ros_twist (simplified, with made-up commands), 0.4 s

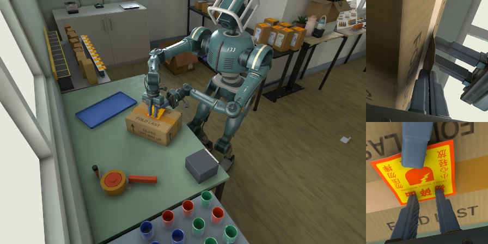R 600 -95 122, 14 3 -99, -25 97 0, 24. L 536 -109 125, 97 -16 -19, 20 7 98, 0. Base. Camera 1188 624 880, -57 -49 -66, -66 75 1

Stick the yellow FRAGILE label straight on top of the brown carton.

right_twist: {linear: {x: -0.001, y: 0.000, z: -0.012}, angular: {x: 0.00, y: 0.00, z: 0.00}}
right_gripper: {position: 0.024}
left_twist: {linear: {x: 0.000, y: 0.000, z: 0.000}, angular: {x: 0.00, y: -0.01, z: -0.01}}
left_gripper: {position: 0.000}
cmd_vel: {linear: {x: 0.000, y: 0.000}, angular: {z: 0.000}}
